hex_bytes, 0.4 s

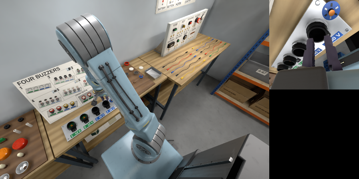R -208 593 409, 0 100 -1, 100 0 1, 18. Base. Camera 1466, 0 77 64, 100 0 0

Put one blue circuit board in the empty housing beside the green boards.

9579569017EF7F99EFBED800800800
